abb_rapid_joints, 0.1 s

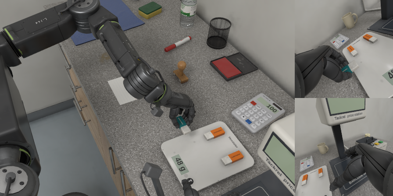R joints 66 117 -58 144 57 -39 116, 414 -354 194, 60 50 -63, 69 -72 7, 81, tips 13 -10 103, 18 89 104, 3 90 105, -11 90 102, -24 88 86. L joints 99 10 -101 100 54 -67 98, 520 -111 63, 6 -21 -98, -99 11 -9, 17, tips 12 -20 105, 17 -50 106, 4 -49 106, -11 -48 102, -23 -44 92. Torso joints 681. Camera 197 -517 725, 30 60 -74, 89 -45 0
T_ROB_R: MoveAbsJ [66.3,117.3,-57.9,143.7,57.4,-38.8,116.4], vmax, fine, tool0;
T_ROB_R: g_MoveTo 80.6;
T_ROB_R: Set_thumb [12.5,-10.4,103.3];
T_ROB_R: Set_index [17.8,89.0,104.3];
T_ROB_R: Set_middle [3.3,89.6,105.3];
T_ROB_R: Set_ring [-10.6,89.9,102.2];
T_ROB_R: Set_little [-23.7,87.8,85.8];
T_ROB_L: MoveAbsJ [99.4,10.2,-101.1,99.8,53.9,-67.0,98.3], vmax, fine, tool0;
T_ROB_L: g_MoveTo 17.1;
T_ROB_L: Set_thumb [12.4,-19.6,104.7];
T_ROB_L: Set_index [17.3,-49.7,105.5];
T_ROB_L: Set_middle [3.7,-48.8,105.6];
T_ROB_L: Set_ring [-10.8,-47.8,102.4];
T_ROB_L: Set_little [-23.1,-44.4,92.0];
Set_torso [681.4];

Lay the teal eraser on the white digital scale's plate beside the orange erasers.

T_ROB_R: MoveAbsJ [66.4,117.4,-58.3,143.8,57.0,-38.6,116.6], vmax, fine, tool0;
T_ROB_L: MoveAbsJ [97.3,1.0,-100.4,88.7,54.9,-60.8,91.2], vmax, fine, tool0;
T_ROB_L: g_MoveTo 2.3;
T_ROB_L: Set_thumb [11.8,-37.1,99.8];
T_ROB_L: Set_index [16.7,-40.6,102.5];
T_ROB_L: Set_middle [3.9,-43.8,103.8];
T_ROB_L: Set_ring [-9.9,-44.7,101.5];
Set_torso [682.4];
